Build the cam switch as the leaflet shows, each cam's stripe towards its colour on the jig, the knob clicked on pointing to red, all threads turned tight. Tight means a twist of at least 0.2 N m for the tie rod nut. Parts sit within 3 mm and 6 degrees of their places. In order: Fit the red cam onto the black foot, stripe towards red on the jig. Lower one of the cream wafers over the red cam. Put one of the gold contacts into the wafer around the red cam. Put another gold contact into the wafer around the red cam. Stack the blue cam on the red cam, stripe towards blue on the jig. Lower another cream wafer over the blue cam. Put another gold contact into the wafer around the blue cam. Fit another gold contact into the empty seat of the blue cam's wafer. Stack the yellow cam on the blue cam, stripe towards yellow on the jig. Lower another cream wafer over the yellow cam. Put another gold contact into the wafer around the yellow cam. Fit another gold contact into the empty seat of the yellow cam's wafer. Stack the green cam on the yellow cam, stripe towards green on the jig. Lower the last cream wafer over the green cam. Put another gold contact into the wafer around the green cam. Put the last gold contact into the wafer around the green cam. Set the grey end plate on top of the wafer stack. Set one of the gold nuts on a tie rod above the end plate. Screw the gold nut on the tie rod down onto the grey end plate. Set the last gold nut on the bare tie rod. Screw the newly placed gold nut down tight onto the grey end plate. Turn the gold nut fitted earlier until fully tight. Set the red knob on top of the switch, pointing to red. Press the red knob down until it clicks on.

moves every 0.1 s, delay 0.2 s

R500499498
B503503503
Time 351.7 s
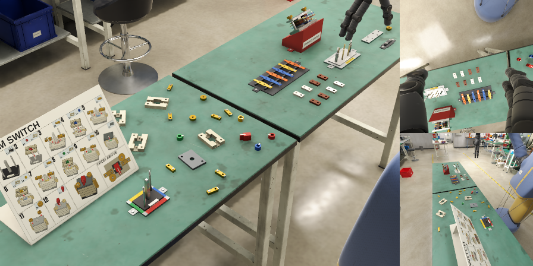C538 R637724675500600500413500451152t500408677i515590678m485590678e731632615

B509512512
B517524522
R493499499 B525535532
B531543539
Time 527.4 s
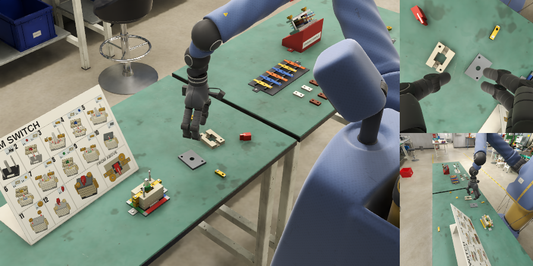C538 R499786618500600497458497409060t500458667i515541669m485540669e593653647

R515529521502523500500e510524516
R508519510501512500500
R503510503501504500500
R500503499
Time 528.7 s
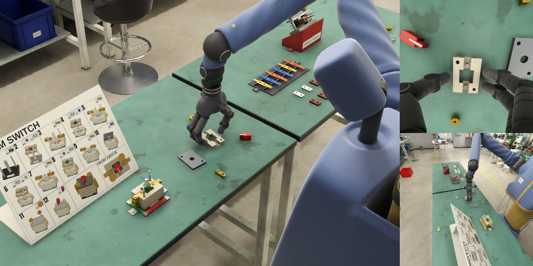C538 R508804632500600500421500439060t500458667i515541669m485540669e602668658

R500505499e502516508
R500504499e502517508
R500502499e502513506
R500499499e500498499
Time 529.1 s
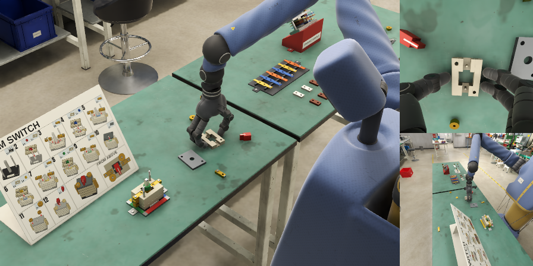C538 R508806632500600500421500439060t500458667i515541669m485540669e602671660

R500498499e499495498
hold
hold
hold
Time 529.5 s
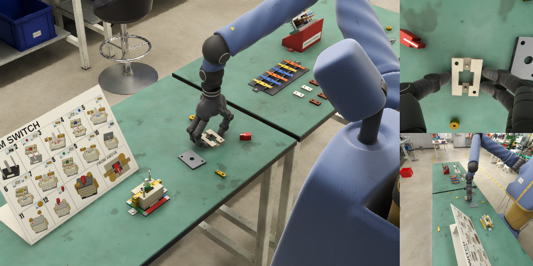C538 R508806632500600500421501439060t500458667i515541669m485540669e601672660

hold
R500501498t500504495i500495492m500495492
R500503498t500505493
R500503499i500495493m500495493
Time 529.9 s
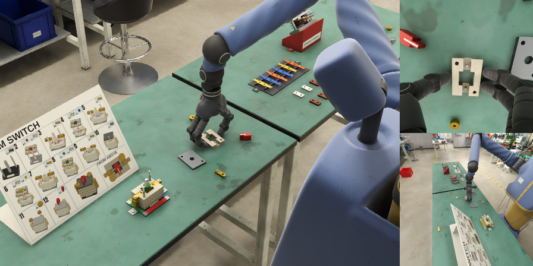C538 R508806632500600500421500439060t500458667i515541669m485540669e601672660

R500501499t500502501i500500501m500500501
Rt500502505i500497502m500497502
R500498498t500506504i500495501m500495501
R500495498t500508501i500493499m500493499
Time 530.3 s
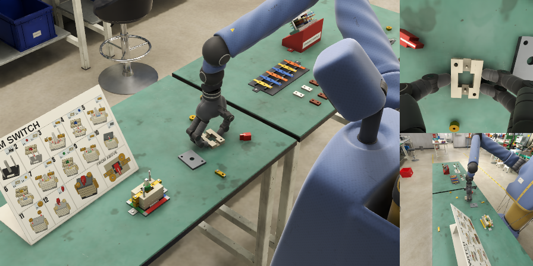C538 R508807632500600500421500439054t500461663i515537663m485537663e601673661

R499488498t500509498i500493496m500493496
R498474497500499500500t500509495
R497462494500497500500t500509494e507480491
R492456485500491500500i500495498e501474486
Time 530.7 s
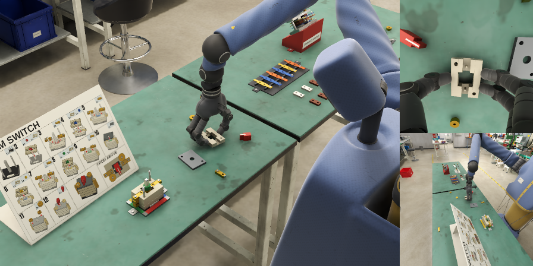C538 R508804632500600500421501439051t500461667i515535663m485535662e602671660

R485455475500485500500e491473482
R476463464500478500500e478476480
R471475457500472499500e468480479
R469486452500467499500e461485478
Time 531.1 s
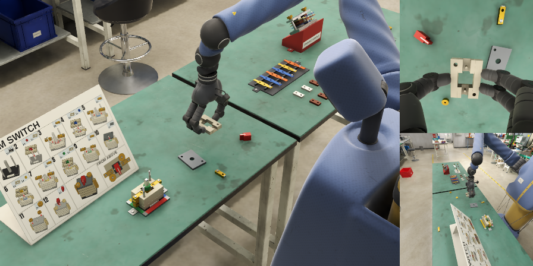C538 R503786624500600501432500427051t500461663i515535662m485535662e602660654

R468494450499463500500e459489477
R468498450499463500500e459492477
R469499451500463500500e458493475
R469499450499464501500e459493472
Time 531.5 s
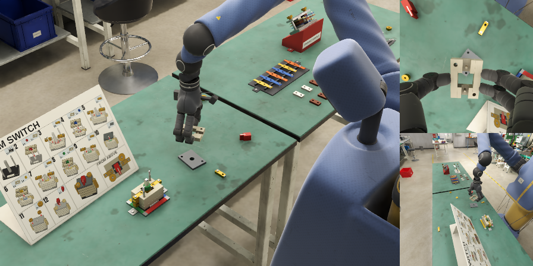C538 R490781604501600500477500403051t500461663i515535662m485535662e585652644

R468499450499465501500
R468499450499465501500
R469499451500466501500e461496467
R469498453500471501500e464495465
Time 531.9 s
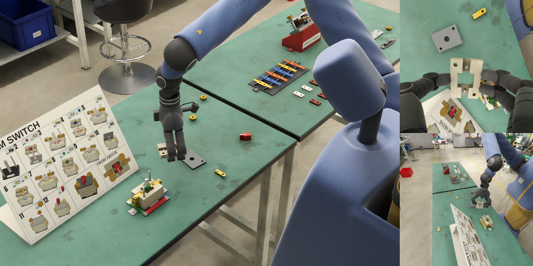C538 R476781583500600500530500405051t500461663i515535662m485535662e567648631

R472498455499476500500e468498468
R478499464499482500500e475501475
R484501475500487501500e482502483
R492503486500493501500e489504493
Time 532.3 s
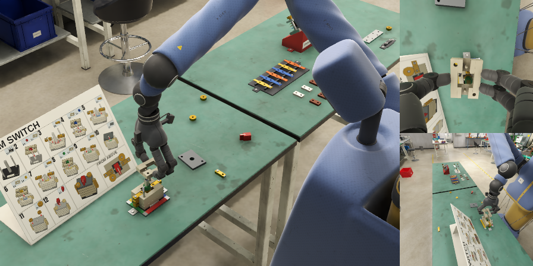C538 R463781563501600500566499425051t500461663i515535662m485535662e550646615

R497505494e494505499
R499503498
R500500499499500501500
hold
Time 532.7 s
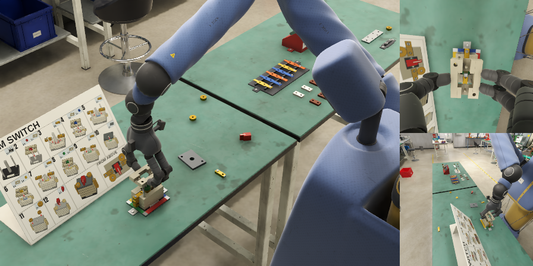C538 R459783559501600500573500432051t500461663i515535662m485535662e545647610

R500499499500500500500
R500500499
R501501499501499499500
R501502499501499498500
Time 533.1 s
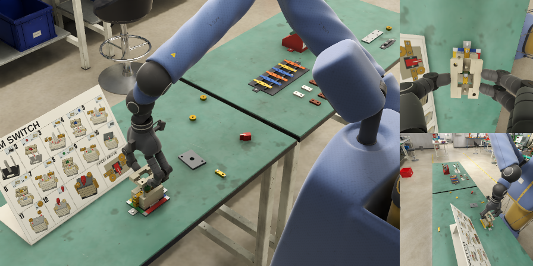C538 R459783559500600499573500432051t500461663i515535662m485535662e545647610

R501503498
R500504498
R500505499t500510497i500495499m500495499
R500505499
